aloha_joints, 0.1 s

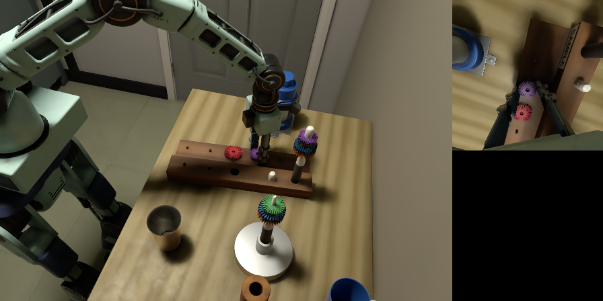R joints -24 54 1 77 -1 49 -11, 572 256 35, 0 1 -100, 60 -80 -1, 43. Torso joints 440. Base. Camera 663 -387 808, -18 61 -77, 96 30 1
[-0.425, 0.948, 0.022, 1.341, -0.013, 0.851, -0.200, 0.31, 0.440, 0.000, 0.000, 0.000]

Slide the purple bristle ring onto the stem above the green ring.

[-0.411, 0.907, 0.025, 1.348, -0.013, 0.885, -0.212, 0.27, 0.440, 0.000, 0.000, 0.000]
